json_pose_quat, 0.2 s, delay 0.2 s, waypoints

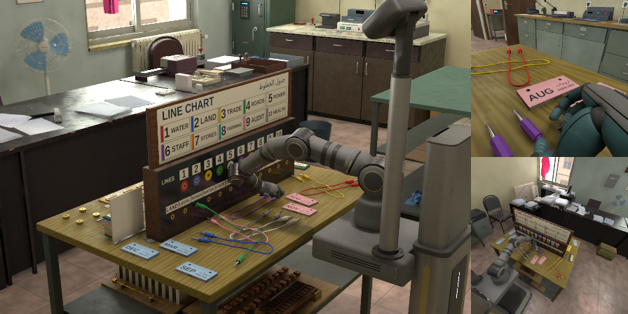R 543 -131 25, 29 -60 -74, -90 -44 0, 17, tips 14 19 90, 14 60 92, 5 37 62. Base. Camera -736 1706 942, 59 -74 -32, -79 -62 -1
{"arm": {"position": [0.543, -0.131, 0.025], "rotation": [0.191, 0.792, -0.494, 0.305], "gripper": 0.017, "thumb": [0.014, 0.019, 0.090], "index": [0.014, 0.060, 0.092], "middle": [0.005, 0.037, 0.062]}, "base": [0.000, 0.000, 0.000]}

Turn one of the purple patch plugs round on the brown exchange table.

{"arm": {"position": [0.546, -0.132, 0.023], "rotation": [0.189, 0.793, -0.490, 0.307], "thumb": [0.013, 0.019, 0.090], "index": [0.014, 0.061, 0.091]}}
